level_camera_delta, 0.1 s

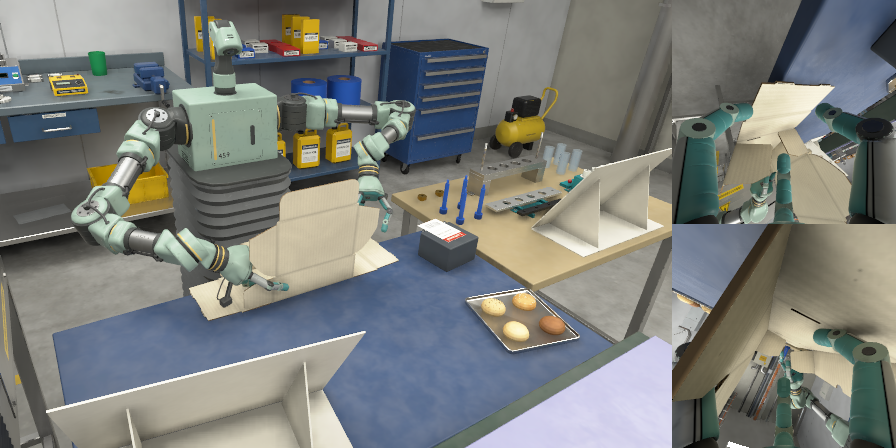R -116 716 1057, 77 51 38, -43 -2 90, 78, tips 0 -48 147, 39 23 146, -41 24 147. L 120 710 1310, -1 74 -67, 99 -9 -12, 80, tips 0 48 147, 41 -24 147, -42 -24 147. Base. Camera 764, 2 47 88, 100 -4 0

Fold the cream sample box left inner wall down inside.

R498518502499500500528t500506500i547510490m500500500 L500501499500500500501t500500500i500499500m500499500 B500500500
